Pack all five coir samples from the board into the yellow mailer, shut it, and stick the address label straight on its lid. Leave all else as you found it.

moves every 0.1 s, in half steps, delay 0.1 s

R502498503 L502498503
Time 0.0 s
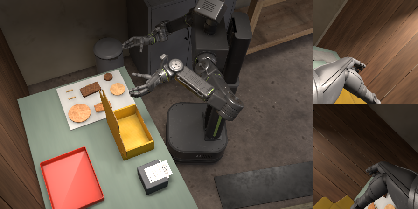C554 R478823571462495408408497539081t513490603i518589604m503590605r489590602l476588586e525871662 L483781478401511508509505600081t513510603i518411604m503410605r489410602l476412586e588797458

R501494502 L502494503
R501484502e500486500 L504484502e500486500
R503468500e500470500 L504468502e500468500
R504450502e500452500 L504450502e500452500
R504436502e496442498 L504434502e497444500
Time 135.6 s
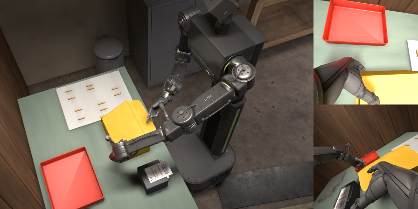C554 R511843471508529405401511495061t512489603i513589604m506537562r492534556l482533550e552846584 L463859441511558580548426547050t512504605i513419605m506463562r491466555l482467550e540792437

hold
hold
hold
hold
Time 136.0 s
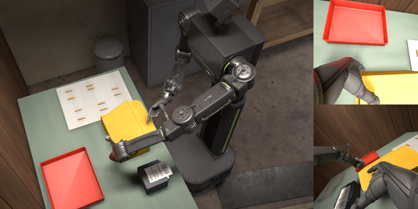C554 R511843471508529405401511495061t512489603i513589604m506537562r492534556l482533550e552846583 L463859441511558580548426547050t512504605i513419605m506463562r491466555l482467550e540792437

R510498502506496499500 L514502523501498504500
R517498505513492498500 L516504499498484508500
R525498507521484498500 L522504494498476510500
R535498511529478496500 L525504487500472512500
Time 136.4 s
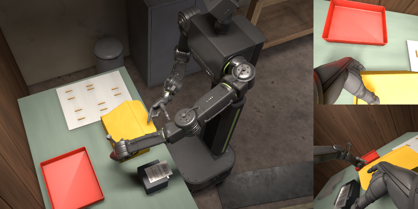C554 R512843471511534407401512492061t512489603i513589604m506537562r492534556l482533550e549845584 L464860441505559580547428551050t512504605i513419605m506463562r491466555l482467550e545790430

R542500512536472495500 L524504494500478510500
R546500515540470494500 L518504500501486506500
R546506515540466496500e416486502
R540514516537464497500e416482502
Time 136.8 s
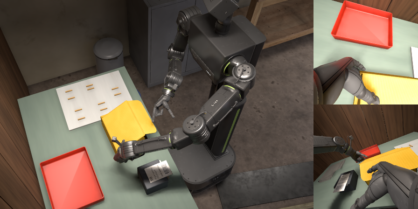C554 R519844474525551418403517481061t512489603i513589604m506537562r492534556l482533550e539844585 L466861441494559580545430555050t512504605i513419605m506463562r491466555l482467550e550788424

R529530516533460498500e415476510
R520546514529458500500e417472518 L504500499
R506554511524458501500
R491552506518464500500
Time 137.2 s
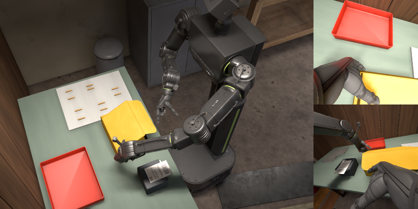C554 R523850477542563434409522464061t512489603i513589604m506537562r492534556l482533550e527841586 L466861441494559580545429555050t512504605i513419605m506463562r491466555l482467550e551788423

R476540497512474500500
R465526489
R462516484
R461514482
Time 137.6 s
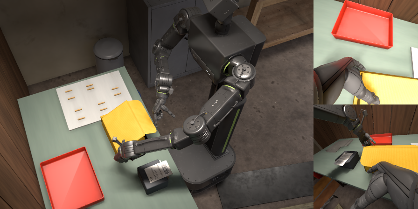C554 R518855476549566443414524455061t512489603i513589604m506537562r492534556l482533550e520838585 L466861441494559580545429555050t512504605i513419605m506463562r491466555l482467550e550788423

R463512480
R463512480
R463512480500502500500
R465512481498504500500
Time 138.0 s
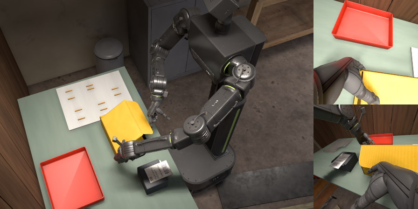C554 R512857473549566443414524455060t512489603i512588604m506537562r492534556l482533550e517837583 L466861441494559580545430555051t512504605i513418605m506463562r491466555l482467550e550788423

R465510481498506500500
R467508479498510502500i501502499
R469508480498512500500i501503499 Li499503501
R471506480496514499500 Lt500494501i500508501m500500499r500500499l500500499
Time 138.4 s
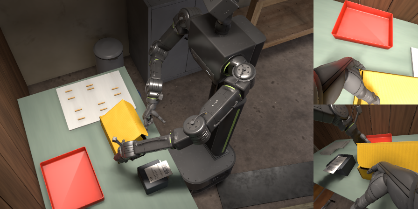C554 R507859470546565440412524458060t512489603i512586605m506537562r492534556l482533550e517837580 L465861441494559580545429555051t514504605i513417605m506463562r491466555l482467550e550788423

R479506484496512499500i501505498 Lt499488501i500513501m500500497r500500497l500500498
R488502487 Lt499485501i500515501
Ri501505498 Lt498487501m500500497r500500498l501500498
R501498496500502502500i502505498 Lt497493500i500509500m500500497r500500498l501499498
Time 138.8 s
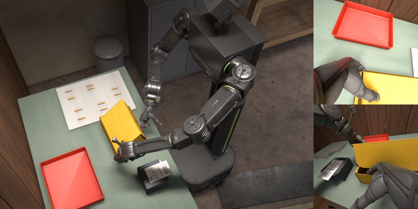C554 R503859468544564437410524463060t512489603i512588604m506537562r492534556l482533550e518838578 L465861440494559581544429555039t516496606i513425606m506463559r492466553l482467548e550788424

Lt497498500i500504500r500500498
Lt497501500i500501500m500500497r500500498l500500498
Ri502502500 Lt497502500i500499500r500499498l500500498
Ri502500500 Lm499500500r500499499l500500499
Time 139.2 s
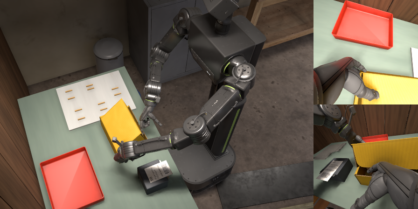C554 R503859468543564436410524463061t512489603i513589603m506537562r492534556l482533550e518838578 L465861440494559581544429555039t516496606i513426606m506463556r492466550l482466545e550788423

Ri501497501 Lt496502499m500500502r500499501l500500501
Ri501497501 Lr500500502
Ri501497501 Lt496502499m500500502l500500502
Ri501497501 Li499499499m500500502r500500502
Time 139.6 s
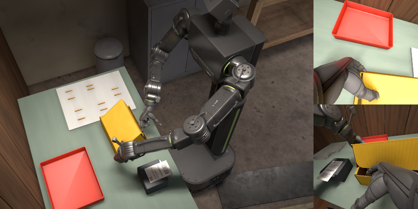C554 R503859468543564436410524463058t512489603i513584605m506537562r492534556l482533550e518838578 L465861441494559581544429555040t516496605i513425606m505463558r492466551l482466546e550788424

Ri501498501
Ri500498501 Li499500500m500500502l501501501
Lt497500500i500501500
Lr500501501l500500501
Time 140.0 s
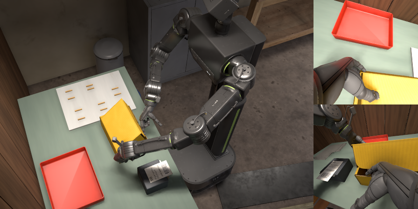C554 R503859468543564436410523463056t512489603i514579606m506537562r492534556l482533550e518838578 L465861441494559581544429555040t516497605i513424606m505463560r492465553l482467548e550788424

L506500501l500500501
Ri500502499 Lt497501500
Ri500503499 Lm500500501
Ri500504499
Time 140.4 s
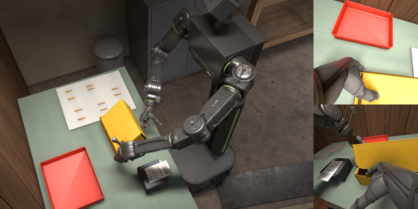C554 R503859468543564436410523463056t513489603i513579606m506537562r492534556l482533550e518838578 L465861441494559581544429555040t516497605i513425605m505463561r492466554l482467549e550788424

Ri500505499
hold
hold
hold
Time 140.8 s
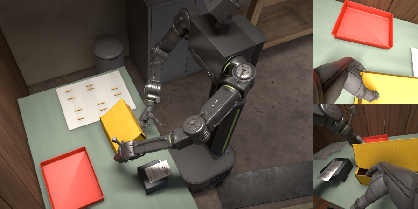C554 R503859468543564437410524463057t513489603i513581606m506537562r492534556l482533550e518838578 L465861441494559581544429555040t516497605i513425605m505463561r492466554l482467549e550788424

Ri499503499 Lr500500501
hold
hold
Ri500504499
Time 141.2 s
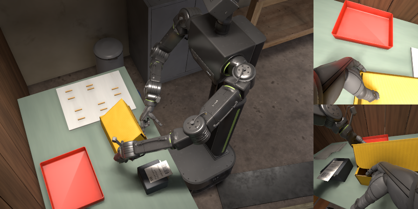C554 R503859468543564437410523463057t513489603i513581606m506537562r492534556l482533550e518838578 L465861441494559581544429555040t516497605i513425605m505463561r492466555l482467549e550788424

hold
Ri500503499
hold
hold
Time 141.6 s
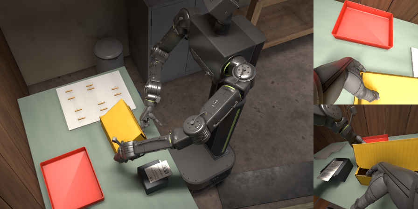C554 R503859468543564437410524463057t513489603i513581605m506537562r492534556l482533550e518838578 L465861441494559581544429555041t516497605i513425605m505463561r492466555l482467549e550788424

R499500504504486501500 L506500501499500504500
R498500508506474501500i500502500e447468512 L506500501497500505500
R496498511508466502500e434458513 L508502502496500507500
R498498512506468501500i501501500e438460512 L508502502494500511500t497505499i500495500
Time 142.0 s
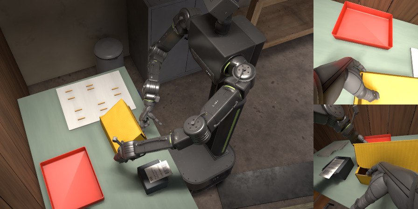C554 R503859469549566443414524455057t513489603i512581606m506537562r492534556l482533550e513835579 L465861441493560580546431556041t516497605i513425605m505463561r492466555l482467549e551788423

R500498508 L509504504490500518500t496503499i500496500m500500501r500500501l500500501
R505498503500494500500 L511506504487500526500t495506499i500494500
R511500498498512500500 L513506505486500528500t494506499i500497500
R514500493494528499500 L513504507489500526500
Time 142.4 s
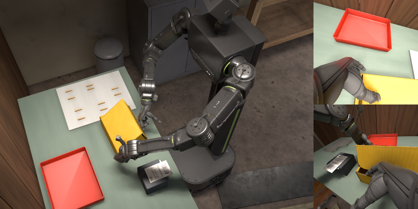C554 R503859470552566446417524450056t513489603i513580606m506537562r492534556l482533550e510833580 L466862441486563576552439560049t517502604i513418605m505463562r492466555l482467550e555787419

R516502491492536500500 L511504506489500524500t493504500
R516502489488540500500 L511506504489500524500t493502500
R516502489486540499500 L511506504489502524500t492502499
R516502491484538499500 L513506507489502524500t492501499
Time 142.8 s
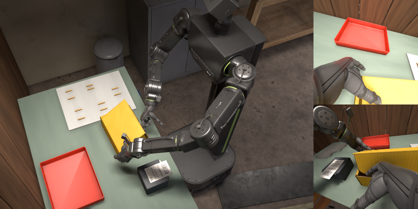C554 R505859468541563434409523466056t513489603i513579606m506537562r492534556l482533550e520839579 L466862441478565573559450563052t516505605i513418605m505463562r492466556l482467550e557785417

R511502494488528500500 L511504504492502519500t491500499
Ri501504499 L509504504
Lt490500499
Lt489500499
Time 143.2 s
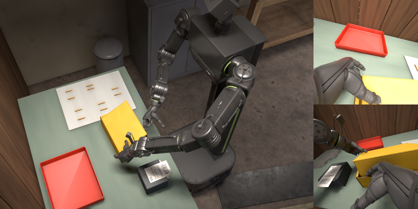C554 R506859467533559426405522476056t513489603i513578606m506537562r492534556l482533550e528843579 L467862441473565571563456564051t516504605i513418605m505463562r492466556l482467550e558784416

Lt489499499
L507504504498500502500t488499499
hold
Lt488499498
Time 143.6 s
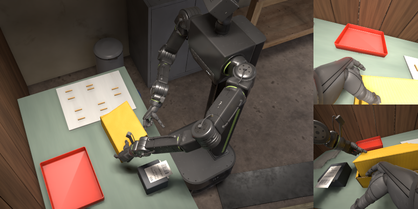C554 R506859467532559426405522476056t513489603i513578606m506537562r492534556l482533550e528843578 L467862442473565571563457564050t515504605i513418605m505463562r492466556l482467550e558783416

L506504501t488499498
Lt487499498
hold
Lt487498499
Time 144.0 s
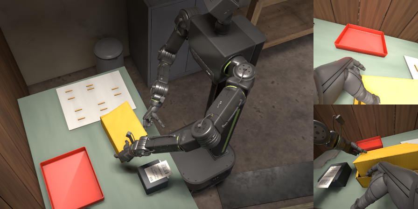C554 R506859467532559426405522476056t513489603i513578606m506537562r492534556l482533550e528843578 L467862442473566571563457564051t514504604i513418605m505463562r492466556l482467550e558783416

Lt487497499
hold
hold
hold
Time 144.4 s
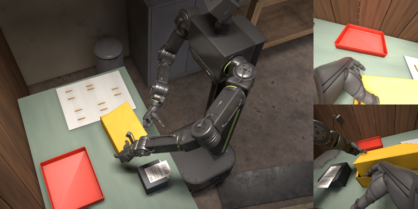C554 R506859467532559426405522476056t513489603i513578606m506537562r492534556l482533550e528843578 L467862442473566571563457564050t512504604i513418605m505463562r492466556l482467550e558783416

Lt488497499
Ri501504499
hold
Ri501504500 Lt488497500
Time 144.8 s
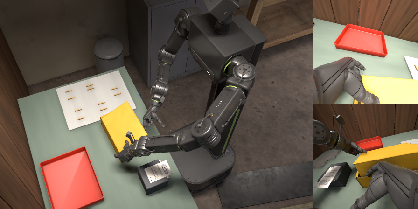C554 R506859467532559426405522476055t513489603i513578606m506537562r492534556l482533550e528843578 L467862442473566571563457564050t512504604i513418605m505463562r492466556l482467550e558783416

hold
Lt488496499
Lt489497499
Ri501505499
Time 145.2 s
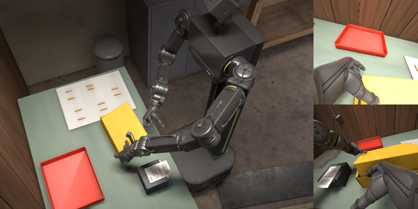C554 R506859467532559426405522476055t513489603i513578606m506537562r492534556l482533550e528843578 L467862442473566571563457564050t512503605i513418605m505463562r492466556l482467550e558783416

Ri501506499
Lt490497499
Ri501507498
Ri501508498 Lt491497499
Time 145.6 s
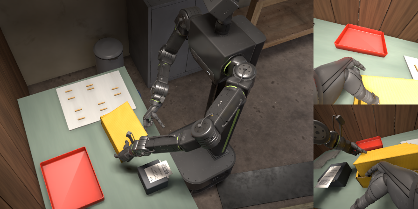C554 R506859467532559426405522476056t513489603i513578606m506537562r492534556l482533550e528843578 L467862442473566571563457564050t512503604i513418605m505463562r492466556l482467550e558783416

hold
Ri501508498
Ri501508498 Lt492497500
Ri501508498
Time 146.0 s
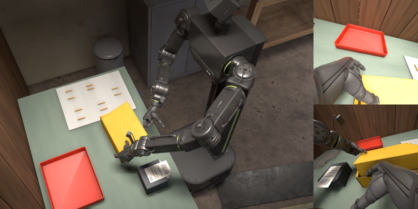C554 R506859467532559426405522476056t513489603i513579606m506537562r492534556l482533550e528843578 L467862442473566571563457564050t513503604i513418605m505463562r492466556l482467550e558783416

hold
Lt493497500
hold
R510498502i501507499 L508500500497502505500
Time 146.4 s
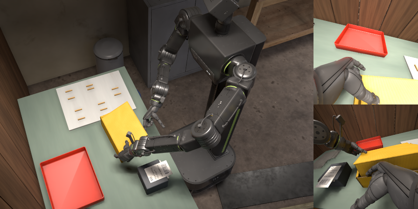C554 R506859467532559426405522476056t513489603i513580606m506537562r492534556l482533550e528843578 L467862442473566570563457564050t513503605i513418605m505463562r492466556l482467550e558783416

R523494509i501506499 L511492504491502513500e493488503
R532486523 L515486507486504520500t494497499e505496495
R531478541 L518478514482506527500e532526484
R520468563i499503499 L521472516481506535500e558558477
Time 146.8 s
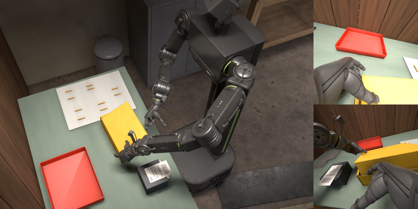C554 R509858470532559426405522476059t513489603i514585605m506537562r492534556l482533550e530843581 L468861442469567567567465566047t512500604i513418605m505463562r492466556l482467550e560782414

R497454587i499503499 L525468517478506540500t495501500e574580478
R480446600i499503499 L526466513475506542500t498502500e576586487
R473448597500500500500 L528468512475506544500e575586494
R477456577 L531476510476504540500t500501500e565580503
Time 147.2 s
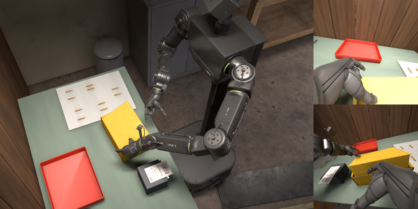C554 R507850485532559426405521476061t513489603i513589604m506537562r492534556l482533550e527838595 L471856445458568560574488566048t509501604i513418605m505463562r492466556l482467550e574794410

R489474547 L529490510477502532500t503502500e549568510
R496486522 L525504507479500524500e531558516
L519518506480500518500t503503500
L517526507481500515500
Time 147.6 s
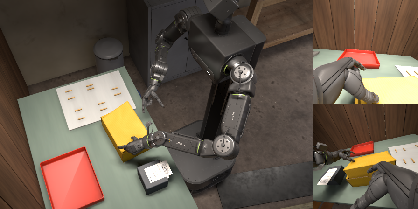C554 R505846491532559426405522476061t513489603i513589604m506537562r492534556l482533550e525835601 L474856446449569552576507565047t514501605i513418605m505463562r492466556l482467550e582803411

L515530507480498510500
L513530509480498510500t498504499
L511532506482498509500t497505499
L509528506484498507500t496505499
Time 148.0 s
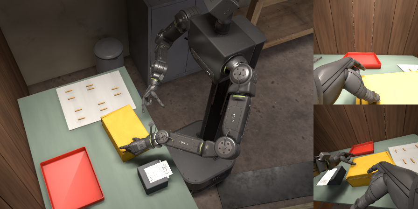C554 R505846491532559426405522476061t513489603i513589604m506537562r492534556l482533550e525835601 L475860447445571544575517564048t515501605i513418605m505463562r492466556l482467550e584809414

Lt496505499
L506512501t495504499
hold
Lt493505498
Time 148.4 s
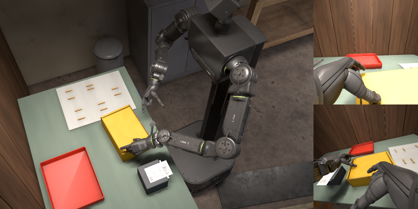C554 R505846491532559426405521476061t513489603i513589604m506537562r492534556l482533550e525835601 L476861447444572541574521564049t517502605i513418605m505463562r492466556l482467550e585811415

Lt492505498
Lt491505498
hold
Lt490505498
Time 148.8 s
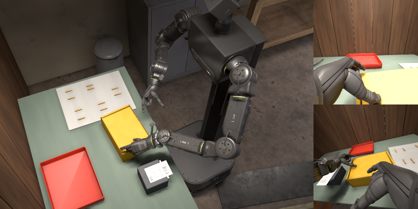C554 R505846491532559426405521476061t513489603i513589604m506537562r492534556l482533550e525835601 L476861447444572542574521564049t517502604i513418605m505463562r492466556l482467550e585811415

Lt490505498
Lt489505498
hold
Lt489505498
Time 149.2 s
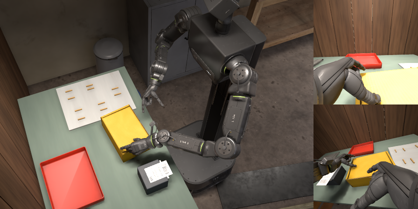C554 R505846491532559426405521476061t513489603i513589604m506537562r492534556l482533550e525835601 L476861447444572542574520564049t516503604i513418605m505463562r492466556l482467550e584811415

Lt488505499
Lt488504499
Lt488503498
Lt487503498
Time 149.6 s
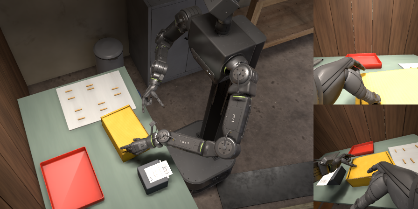C554 R505846491532559426405521476061t513489603i513589604m506537562r492534556l482533550e525835601 L476861447444572542574520564049t516502605i513418605m505463562r492466556l482467550e584811415

hold
Lt488502498
Lt488503498
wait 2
Lt488502499
hold
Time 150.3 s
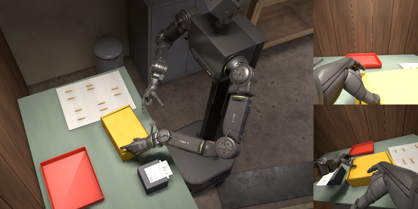C554 R505846491532559426405521476061t513489603i513589604m506537562r492534556l482533550e525835601 L476861448444572542574520564048t515502604i513418605m505463562r492466556l482467550e584811415

Lt488501499
hold
hold
hold
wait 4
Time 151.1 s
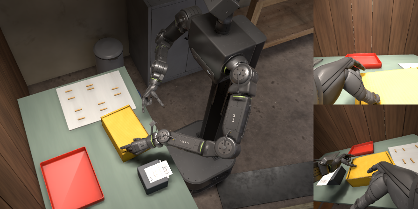C554 R505846491532559426405521476061t513489603i513589604m506537562r492534556l482533550e525835601 L476861448444572542574520564048t515501604i513418605m505463562r492466556l482467550e584811415

hold
R492500500502500502500t500506501i500495501 L502488500t491497500i500502500
R479500504505500505500t500512502i500487502 L506468499495500503500t496491500i500507500
R460498506509502508500t500515501i500483502 L524450492491500506500t498487500i500512500
R449496510511502508500t500512500i500486500 L552444484486500509500t502489500i500511500e536474474
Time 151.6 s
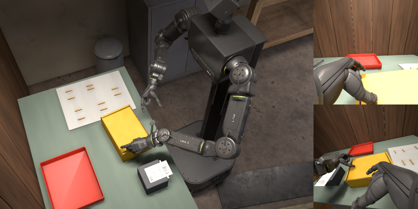C554 R501847491530561427405520477044t513500605i513576606m506537562r492534556l482533550e523834601 L476858447444572540574522564037t511494604i513426605m505463562r492466556l482467550e585810414

R438492514514504511500t500510500i500489500 L587460474477500514500t502489500i500511500e566480474
R431492517516504513500t500511500i500489500 L612482467470500519500t501500500i500501500e591490481
R423492518516504513500t500511500i500495500 L626500461466500520500t501496500i501506500m500500499r500500499l500500499e606494488
R422492515516504513500t500504500i500495500 L632508459463500521500t500499500i500505500m500500501r500499500l501500500e609490493
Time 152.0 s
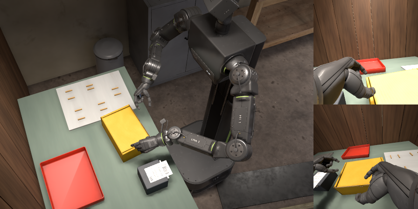C554 R490846494525568431403516480023t513514605i513563605m506537562r492534556l482533550e517831601 L491853443438573530571537560026t513487604i513434606m505463562r492466555l482467550e600807410

R422492515516504513500t500502499i500495499r500500499 L635510457463500521500t500497500m500500501r499500500
R423492518516504513500i500498500r500499500 L637512457463500523500r500500501l500500501
R421494517517504516500t500502500i500498500r500499500 L637512457463500523500t500493499i500507499m500500499r500500499l500500499
R421494517517506516500t500507499i500494499m500500499r500500499l500500499e458470496 L636514459463502521500t499500500i500501500m500500499r501500500l500500501
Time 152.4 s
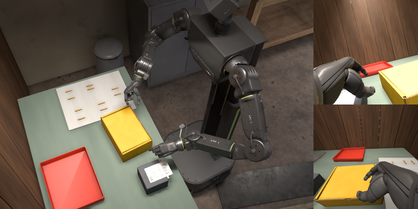C554 R477845497519575437402510483020t513516604i513560605m506537562r492533555l482533550e510827600 L511854436430570514566556551019t513483604i513440605m505463562r492466555l482467550e618802409

R421494517517506516500t500500501i500499500m500500501r500501500l501500500 L634516459461502521500t500495499i500505499r500500499l500500499
R423494518516506513500t500500501i500503500l500500501 L627522457461502521500t500501500i500497500m500500501r500500501l500500501
R428494514514504513500r500500501l500500501 L597542460461500523500
R434494514514504511500 L564562464463500523500
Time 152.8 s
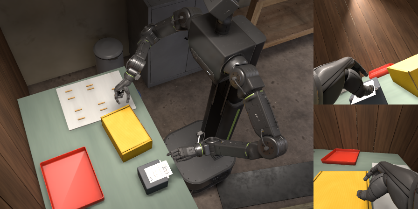C554 R464844500511581443401504486018t513518605i513560605m506537563r492534555l482533550e505823599 L530857429423563500559572537017t513481604i513440605m505463562r492466556l482467550e628796410

R447494510512502511500t500500499 L525574474468502520500
R460496508509502508500 L501570482475502515500
L494550491484500509500
R491498502
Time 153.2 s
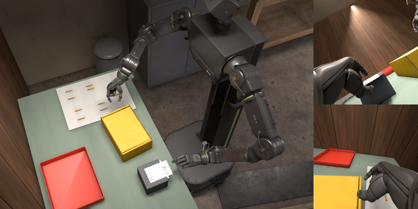C554 R456844501507585447401501487018t513518604i513561605m506537563r492534556l482533550e502821598 L532867425417555492552582524018t513482604i513439605m505463563r492466556l482467551e625806413

hold
hold
hold
R502500498
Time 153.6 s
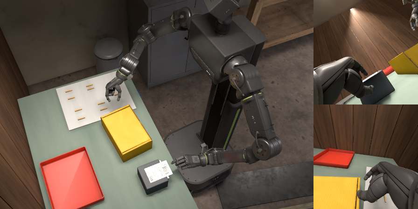C554 R456843501507585447401500488018t513518604i513561605m506537563r492534556l482533550e502821598 L532868425417554491551583523018t513482604i513439605m505463563r492466556l482467551e624807414

hold
hold
L503500496
L505502493
